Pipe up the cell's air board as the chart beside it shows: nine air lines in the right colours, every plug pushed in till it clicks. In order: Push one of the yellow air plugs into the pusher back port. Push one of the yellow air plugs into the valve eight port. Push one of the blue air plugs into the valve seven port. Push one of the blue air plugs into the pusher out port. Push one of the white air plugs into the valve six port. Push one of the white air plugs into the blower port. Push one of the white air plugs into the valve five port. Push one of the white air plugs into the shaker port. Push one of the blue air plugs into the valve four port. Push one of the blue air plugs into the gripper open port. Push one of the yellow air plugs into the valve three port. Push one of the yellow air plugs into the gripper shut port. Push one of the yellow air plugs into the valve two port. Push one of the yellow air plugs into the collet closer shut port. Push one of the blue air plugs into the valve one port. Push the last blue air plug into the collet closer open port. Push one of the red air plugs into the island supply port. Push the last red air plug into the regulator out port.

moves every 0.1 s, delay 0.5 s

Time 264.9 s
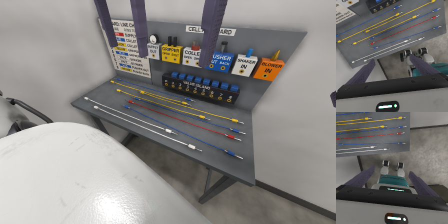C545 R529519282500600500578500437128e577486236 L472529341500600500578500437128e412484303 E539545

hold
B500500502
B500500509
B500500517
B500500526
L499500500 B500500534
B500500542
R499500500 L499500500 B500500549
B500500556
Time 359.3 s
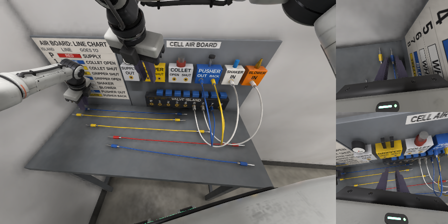C547 R484558343506589545594511467024e555498305 L383617366461591516509486599025e412538282 E487547

L500503501501500500475
hold
hold
hold
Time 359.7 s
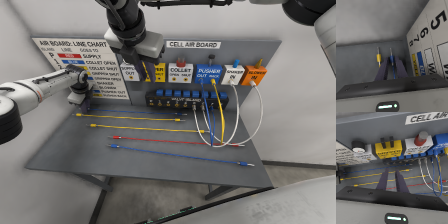C547 R484558344506589545594511467024e555498306 L382621367460590516508486599025e415543284 E487547

hold
hold
hold
hold
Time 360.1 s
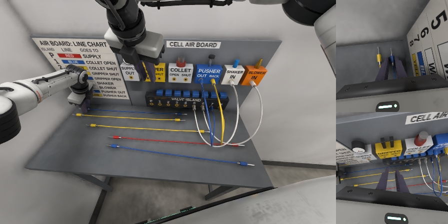C547 R484558344506589545594511467024e555498306 L382621367460590516508486599015e415543283 E487547

R500506502500503500500 L499494498
R500512503500506500500 L499485495
R499520503500510499500 L499471489e478469490
R500527504500514499500 L500461484
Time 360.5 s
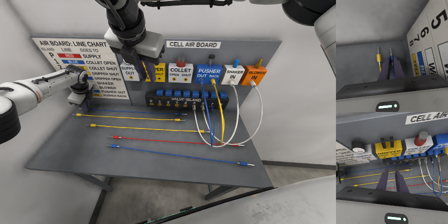C547 R484558344506589545594511467024e555498306 L382621367460590516508486599013e415543283 E487547

R500531505501516499500 L499456480
R500532505501517498500e477512502 L499455479499500500500
R500533506500517498500 L499455477498501500500
R500534506500516499500 L498457474498502501500
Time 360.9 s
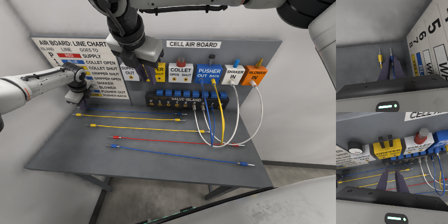C547 R484562344509589544591510461024e554499306 L382617365460590517508485599013e411539281 E487547

R501535506501516499500 L498460471498503503500
R501536506501516498500 L498461467498504504500e483472471
R501538507502516498500 L498464464498505504500e484474469
R502540507502516498500 L498466463497506504500e484479467
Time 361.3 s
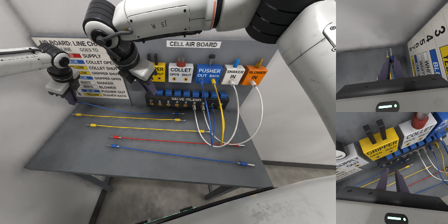C547 R484576346522589541579508439024e545505307 L382597357459590517509485598013e400523274 E487547

R502541508502515497500 L498469463497506505500e483489468
R502539508502514497500 L498471465497506505500e483496471
R502530505502511498500 L498478472498505504500
R502520504501507499500 L499485482498503503500
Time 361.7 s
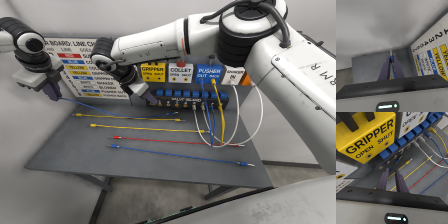C547 R485592349534588534561507421024e534515308 L381580344456588518516487598013e391511262 E487547

R501510502 L500492491
R500503501501500500500
L500500500500500500500
hold
